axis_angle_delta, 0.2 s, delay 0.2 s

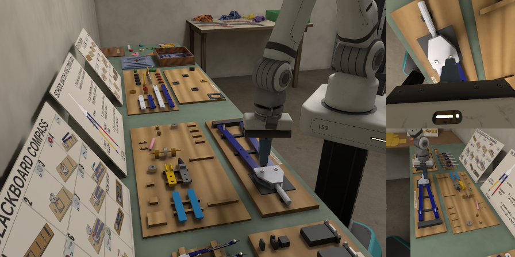R 452 -122 68, 0 0 -100, 52 -85 0, 0. Base. Camera 1147 132 511, -74 -50 -44, -55 83 -1

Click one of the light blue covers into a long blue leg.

position: 0.1 0.0 0.8; rotation: 0.64 0.49 -0.59 0.1; gripper: 0.0
base: 0.0 0.0 0.0
